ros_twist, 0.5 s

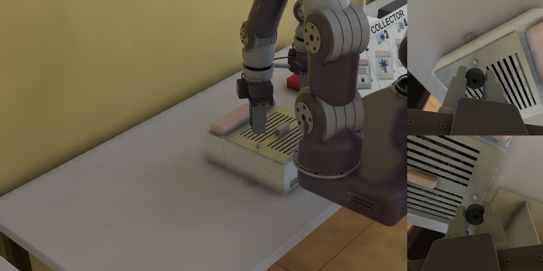R 310 -98 149, 0 1 -100, 52 -85 0, 26. L 310 91 147, 1 0 -100, 78 -63 1, 27. Base. Camera -544 1143 924, 60 -62 -51, -73 -68 -4

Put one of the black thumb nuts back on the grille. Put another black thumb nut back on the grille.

right_twist: {linear: {x: 0.001, y: 0.000, z: -0.069}, angular: {x: 0.00, y: 0.00, z: 0.00}}
right_gripper: {position: 0.000}
left_twist: {linear: {x: 0.002, y: -0.001, z: -0.064}, angular: {x: 0.00, y: 0.00, z: 0.00}}
left_gripper: {position: 0.000}
cmd_vel: {linear: {x: 0.000, y: 0.000}, angular: {z: 0.000}}
